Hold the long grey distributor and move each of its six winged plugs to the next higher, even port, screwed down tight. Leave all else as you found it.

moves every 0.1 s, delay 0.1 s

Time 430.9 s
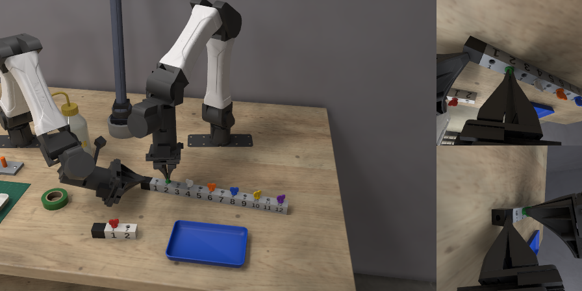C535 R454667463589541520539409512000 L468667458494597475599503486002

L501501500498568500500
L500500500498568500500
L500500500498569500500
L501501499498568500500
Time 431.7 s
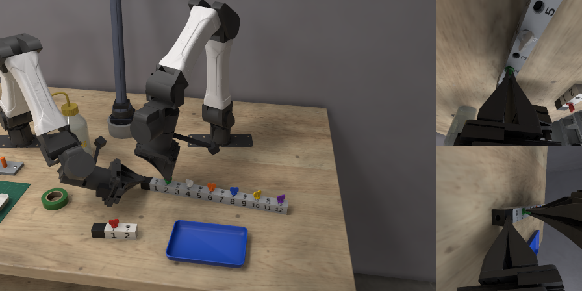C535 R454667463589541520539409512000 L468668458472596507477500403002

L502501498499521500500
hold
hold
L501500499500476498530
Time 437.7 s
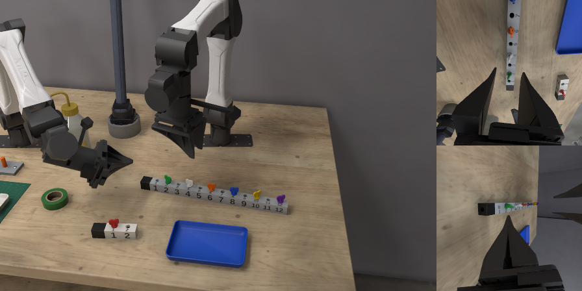C535 R447651462589542520540409513000 L488644454497600501463500407039

hold
L501500500
R500499501500500499540
hold
hold
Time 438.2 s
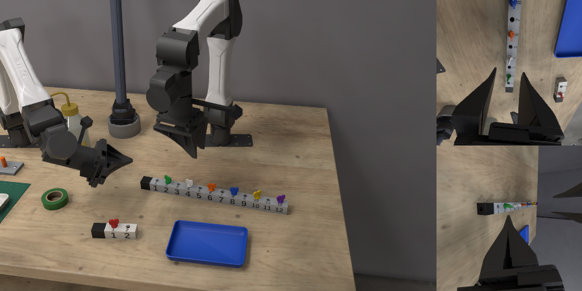C535 R448651462589541520539409513018 L488644454497600501463500407039

R500499500
hold
hold
hold
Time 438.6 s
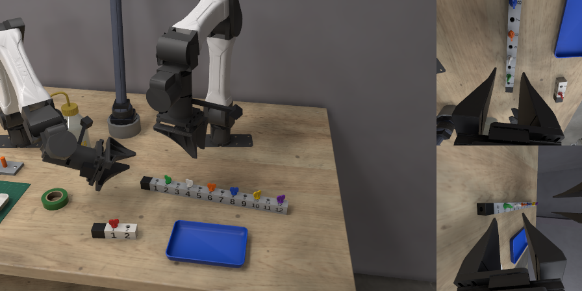C535 R448651462589541520539409513040 L488644454497600501463500407039

hold
hold
hold
hold
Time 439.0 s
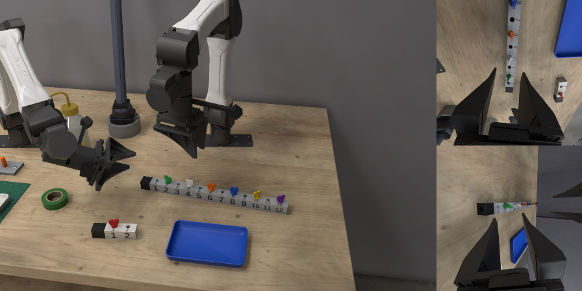C535 R448651462589541520539409513040 L488644454497600501463500407039

hold
hold
hold
hold
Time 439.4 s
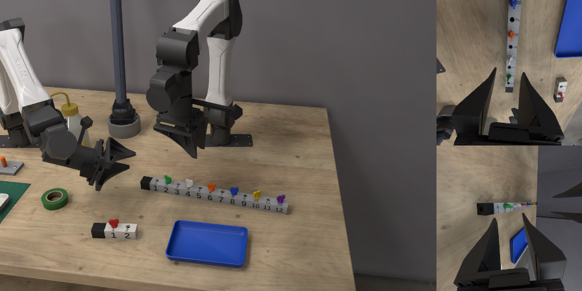C535 R448651462589541520539409513040 L488644454497600501463500407039

done
